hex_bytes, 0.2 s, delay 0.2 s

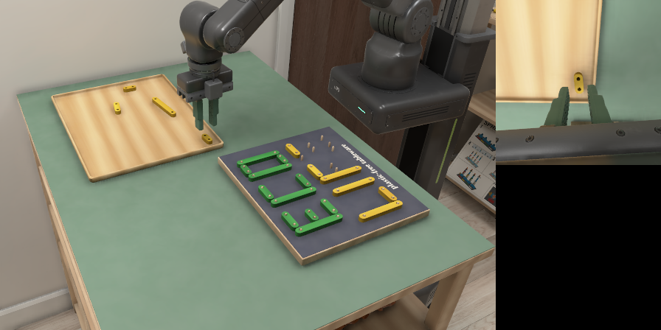R -72 599 976, 1 100 0, 83 0 56, 24. Base. Camera 654, 2 59 81, 100 -3 0

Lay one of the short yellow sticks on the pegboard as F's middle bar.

8097FD801800800800C88800800800
